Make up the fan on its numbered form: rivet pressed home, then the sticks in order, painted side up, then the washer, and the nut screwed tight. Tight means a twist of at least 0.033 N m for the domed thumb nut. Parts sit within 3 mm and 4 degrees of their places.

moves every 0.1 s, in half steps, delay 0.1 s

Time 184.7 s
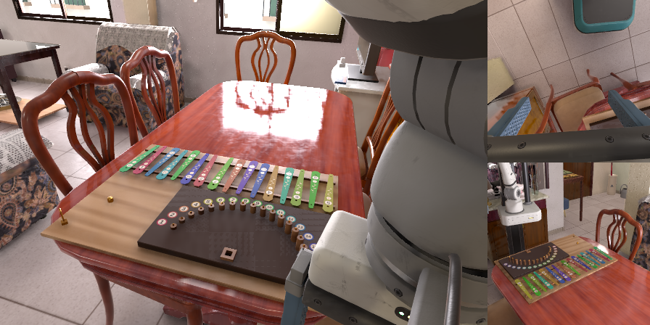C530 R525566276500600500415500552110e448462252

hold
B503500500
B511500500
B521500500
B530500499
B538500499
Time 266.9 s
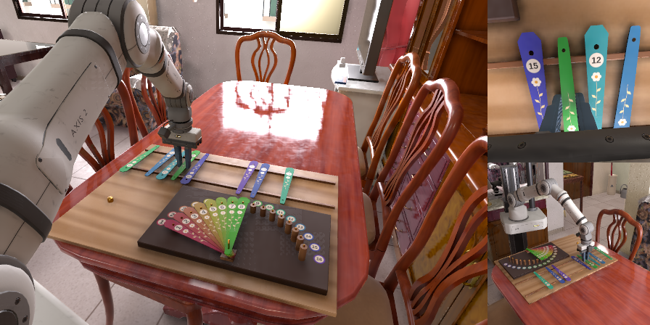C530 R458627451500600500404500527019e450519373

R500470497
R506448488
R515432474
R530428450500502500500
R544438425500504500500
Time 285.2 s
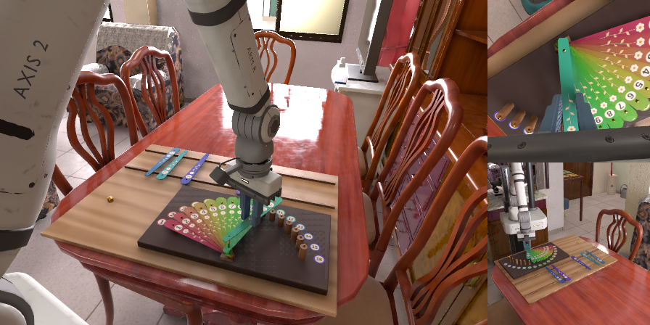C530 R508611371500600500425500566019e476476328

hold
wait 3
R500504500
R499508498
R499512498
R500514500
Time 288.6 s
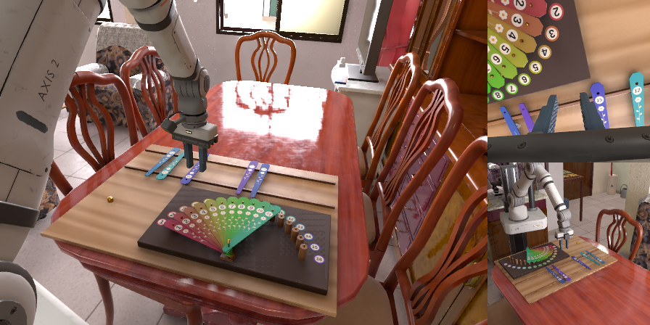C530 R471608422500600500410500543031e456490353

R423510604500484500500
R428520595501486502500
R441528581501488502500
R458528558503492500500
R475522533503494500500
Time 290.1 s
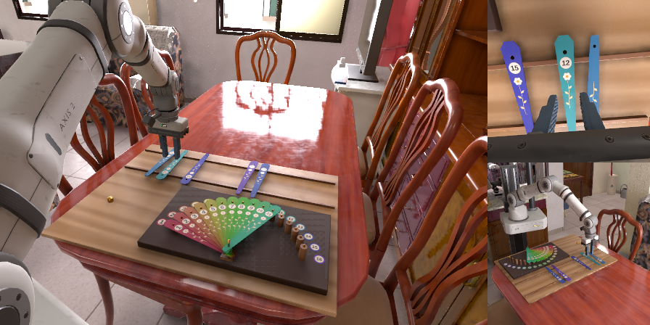C530 R448621453500600501404500528031e445516372

R500530500
R500522500
R500512500
R502506499500500500485
hold
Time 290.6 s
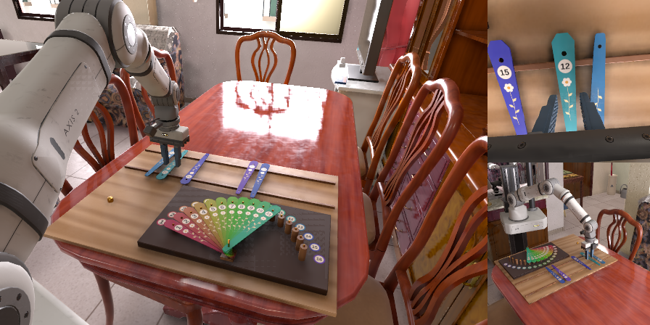C530 R448626453500600501404500528031e445520373

R500502500
hold
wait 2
R500498500
R500486500
R500468497500498500500
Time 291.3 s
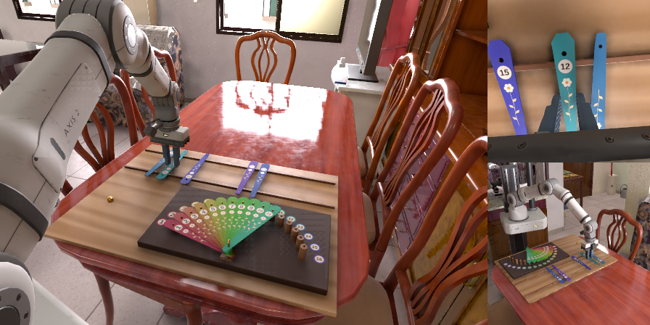C530 R448627453500600501404500528020e445520373

R511442487500490500500
R523424473500478500500
R540426450500456500500
R557442428499436498500
R570466416499424498500
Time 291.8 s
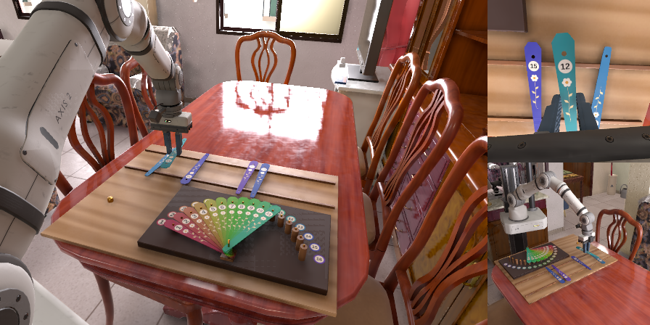C530 R453612447500600501401500510020e448506366

R575486410500418500500
R578498407500416500500
R577500406499414498500
R577500406499414498500
R578498407499414498500
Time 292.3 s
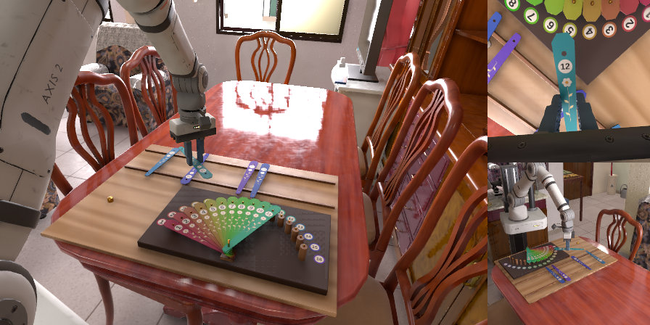C530 R473608422500600501420500440020e458490352

R578498407499414498500
R576500407499414498500
R576500407499416498500
R578500407499416498500
R578504407499414498500
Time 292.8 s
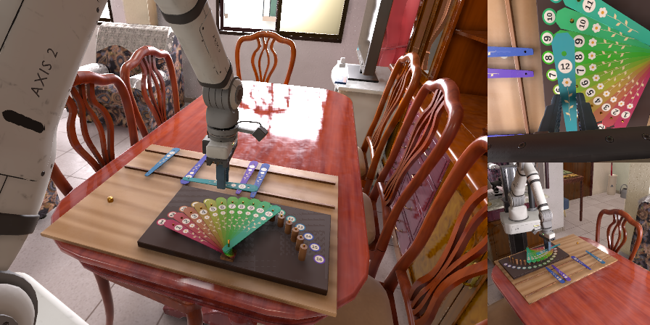C530 R496608395500600501495501400020e470480337

R575508410500416500500
R566512421500426500500
R554514435499438498500
R534512458499460498500
R516508478499480498500
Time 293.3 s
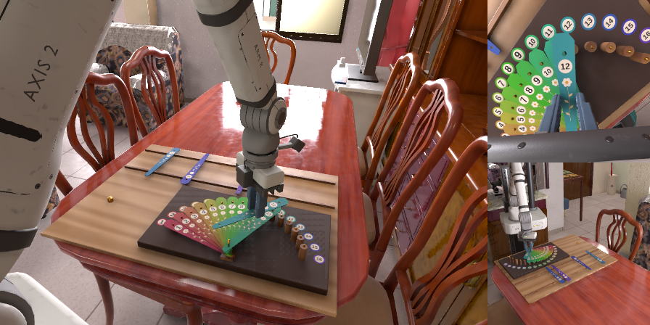C530 R512610375500600501555501416020e478478329

R507502492
R502500499500498500500
hold
hold
R499502498
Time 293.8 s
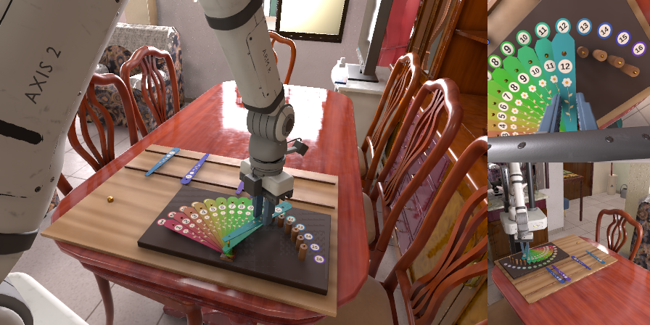C530 R514611372500600500562500422020e480478328

R499506498
R499510498
R500514500
R500518500
R500520500
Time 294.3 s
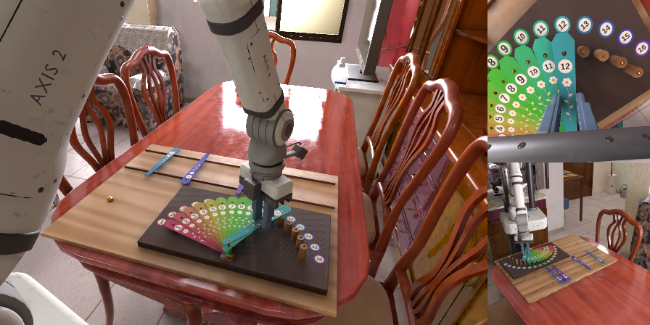C530 R514614372500600500562500422020e481480330

R500518500
R500512500
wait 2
R500500500
hold
R500500500500500500510
R500500500500500500508
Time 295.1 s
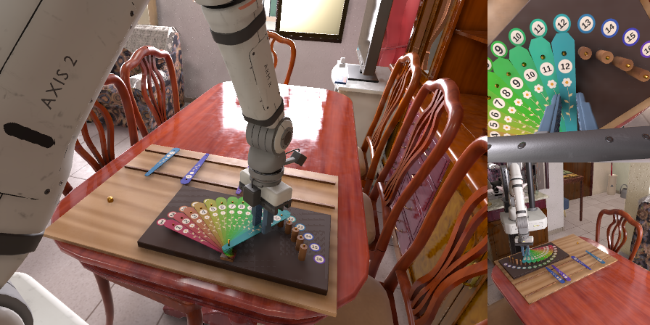C530 R514617372500600500562500422020e482481332

hold
hold
R500496500
R498484501500502500500
R494472505500506500500
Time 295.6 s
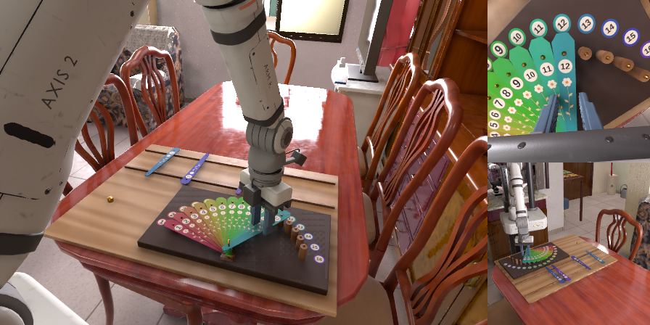C530 R514617372500600500562500422028e482481331

R480462520500518500500
R464460539500534500500
R442474563500554500500
R425490580500570500500
R416500589500580500500
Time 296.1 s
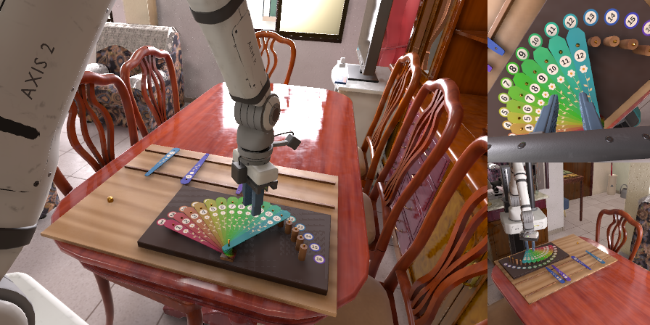C530 R504609382501600500534500406028e472478334

R416500592501582502500
R414498593501584502500
R414500593501584502500
R414500593501584502500
R414500593501584502500
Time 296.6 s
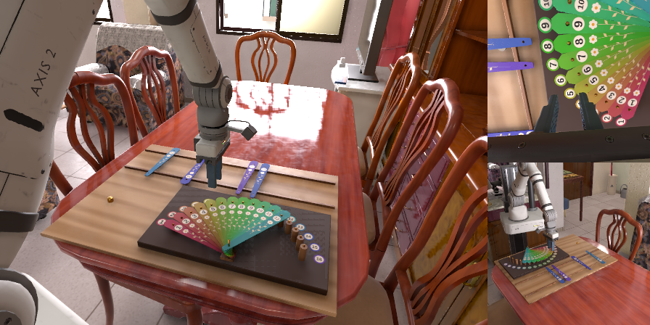C530 R482609408500600500459500409028e461485346

R414500593500584500500
R414500593500584500500
R413500591501584502500
R415502590501584502500
R416508592501584502500
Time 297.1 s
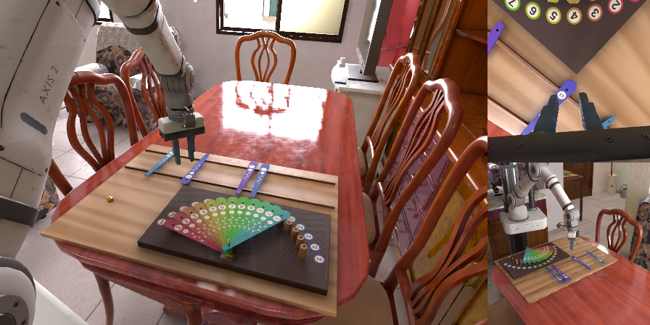C530 R461608430500600500410500457028e451494357

R418514591501582502500
R427524579501572502500
R440530564500558500500
R462526540500538500500
R483516520503518500500
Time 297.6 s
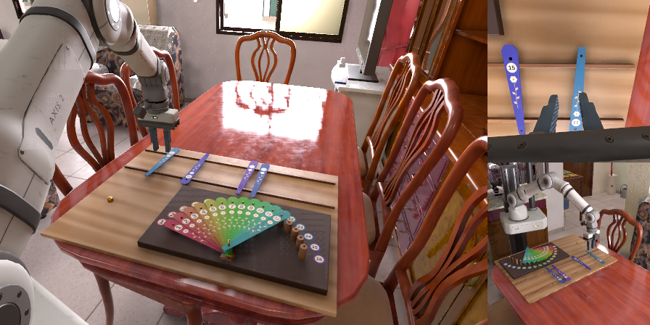C530 R440613453500600500403500524028e441513370

R495504506503506500500
hold
hold
hold
hold
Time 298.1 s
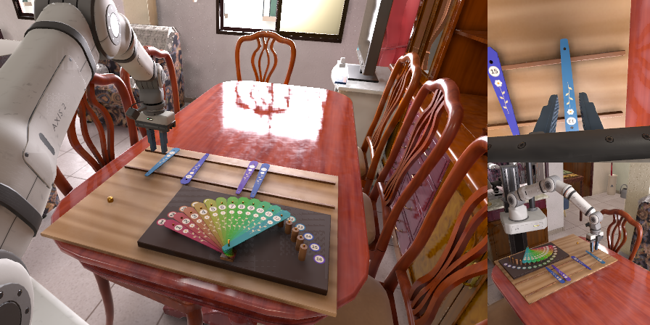C530 R438615455500600501405500532028e440516372

R500500500
R500510500
R500524500
R500536500
R502542499
R500536500
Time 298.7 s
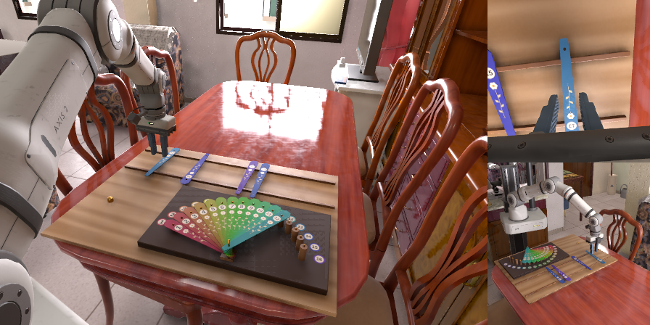C530 R438620455500600500405500532028e440519373

R500526500
R500514500
R500508500
R500506500500502500486
R500502500
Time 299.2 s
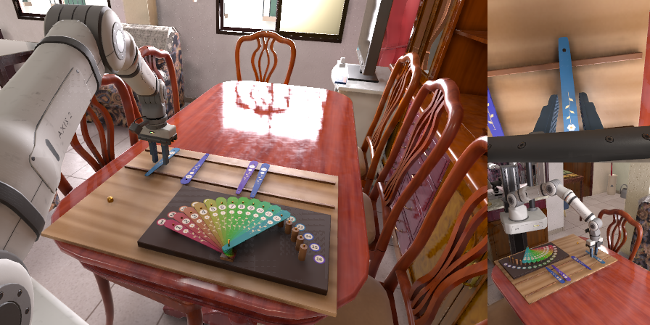C530 R438626455500600501405500532028e440523374

R499500498500500500500
hold
hold
hold
R502490499500500500495
R502476499
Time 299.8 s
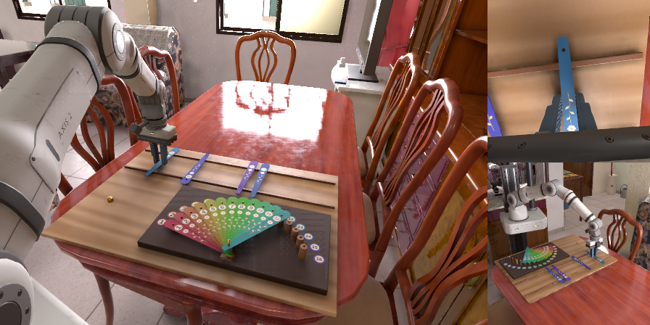C530 R438627455500600501405500532019e440523374

R507454492500502500500
R517430480500504500500
R537422456500510500500
R558432430500518500500
R572456412498522501500
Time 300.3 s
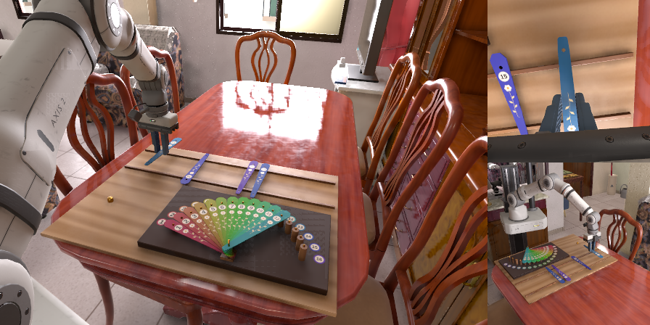C530 R444612448500600501407500537019e444505365

R580480403497522500500
R584494398497524500500
R586498397500526500500
R586500397500524500500
R586500397499524498500
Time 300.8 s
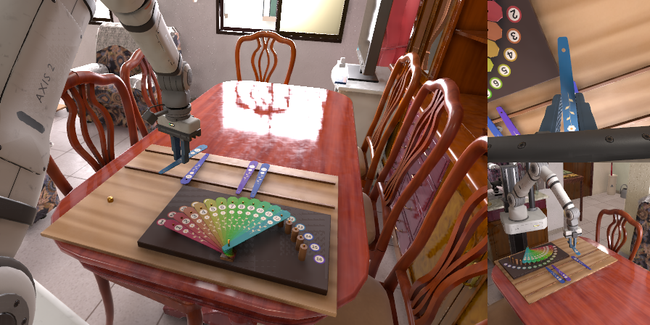C530 R466607422500600501418499557019e455487350

R584500398499524498500
R584500398499524498500
R584500398499524498500
R585500400498526501500
R585500400498526501500
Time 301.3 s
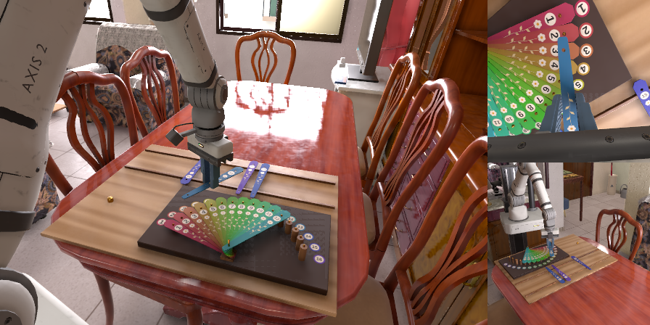C530 R486608397500600501431499573019e464479339

R587504399499524498500
R579510405499522498500
R568514417499520498500
R551514440499514498500
R529510466499508498500
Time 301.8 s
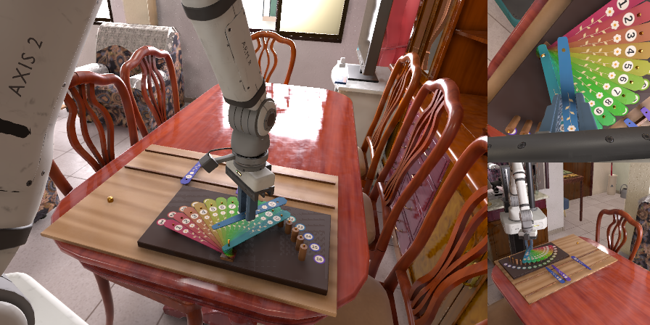C530 R509610369500600501450499587019e477476326

R514506485
hold
hold
hold
hold
R500504500500502500500
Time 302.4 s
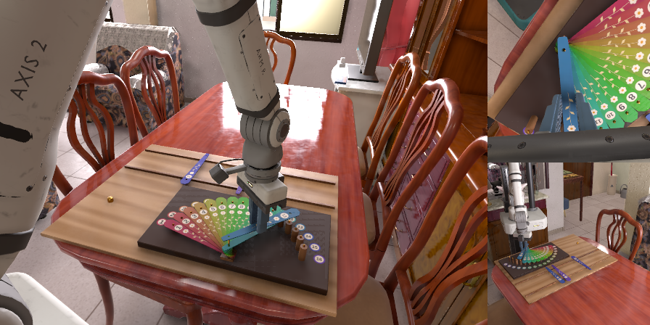C530 R511611366501600500452500588019e478476325

R500508500
R500510500
R500512500
R500516500
R500518500
